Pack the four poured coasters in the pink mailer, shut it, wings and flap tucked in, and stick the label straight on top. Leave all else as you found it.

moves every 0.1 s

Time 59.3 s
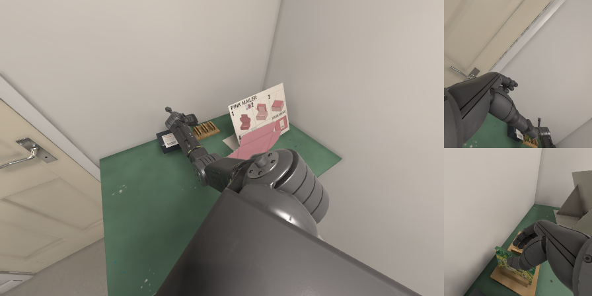C548 R450634423466577554580494559024t512520605i518555606m503558606r490558602l477559592e489605323 L379559287565503576576506435080t513510603i518411604m503411605r489410602l476412586e409600190 E442547

R498520503t500506500i500494500m500494500r500496500l500495500
Rt500505500i500494500m500495500r500496500l500495500
Rt500506500i500494500m500494500r500496500l500495500
Rt500506500i500494500m500494500r500496500l500495500
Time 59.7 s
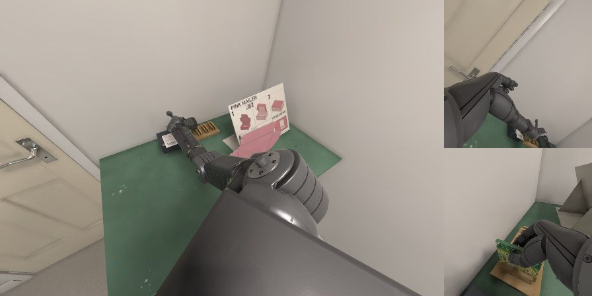C548 R450639425466577554580494559010t513527605i518548606m503551606r490553602l476553592e489604324 L379559287565503576576506435080t513510603i518411604m503411605r489410602l476412586e409600189 E442547

Rt500506500i500493500m500494500r500496500l500495500
Rt500501499i500498499m500494499r500496500l501495500
Rt500505498i499495498m500499499r500495500l501493500
Rt501513496i499494498m500499499r500490500l500493500
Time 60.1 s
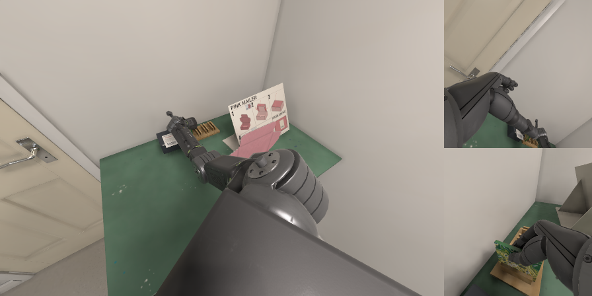C548 R450639425465577554580495559005t512527605i518544606m503545605r490548602l477546592e489604324 L378559287565503576576506435080t513510603i518411604m503411605r489410602l476412586e409600190 E442547

Rt502521493i499492497m501498498r500491500
Rt502524491i499490496m501496498
Rr501497499
R501499499t502522491m500498499r501496498
R501495499i500491496
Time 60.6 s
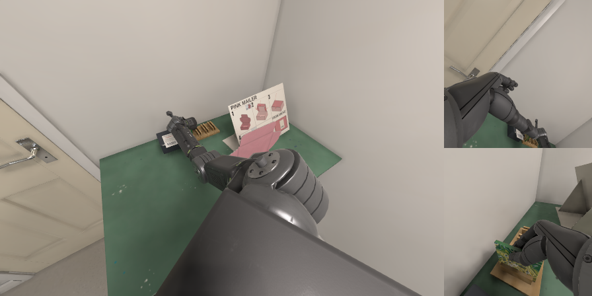C548 R450639425465577554580494559003t513528605i517544606m504544604r489542603l476541592e489604324 L379559287565503576576506435080t513510603i518411604m503411605r489410602l476412586e409600190 E442547

R501488499r500497498l501499500
R500473499
R501462499
R501466499
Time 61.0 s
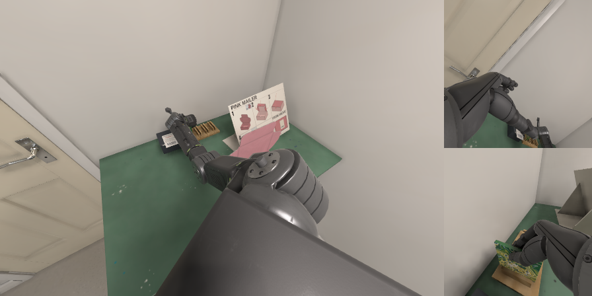C548 R450633424465577554580495559003t513528605i519544606m504544604r489542602l477541592e489604323 L379559287565503576576506435080t513510603i518411604m503411605r489410602l476412586e409600189 E442547

hold
hold
hold
R501498499
